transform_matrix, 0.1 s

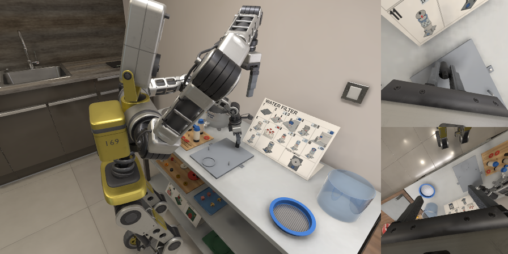R 363 -176 515, 0 0 -100, 0 100 0, 110. L 614 71 63, 23 -13 -96, -51 -86 -1, 23. Base. Camera -68 -728 767, 36 77 -53, 92 -40 3
right matrix: -1.000 0.002 0.001 0.363 0.002 1.000 0.002 -0.176 -0.001 0.002 -1.000 0.515; gripper: 0.110
left matrix: 0.828 -0.513 0.228 0.614 -0.496 -0.858 -0.130 0.071 0.262 -0.005 -0.965 0.063; gripper: 0.023
base: 0.000 0.000 0.000

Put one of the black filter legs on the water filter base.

right matrix: -1.000 0.002 0.001 0.363 0.002 1.000 0.001 -0.176 -0.001 0.001 -1.000 0.515
left matrix: 0.827 -0.514 0.229 0.614 -0.497 -0.858 -0.130 0.070 0.263 -0.006 -0.965 0.059; gripper: 0.000
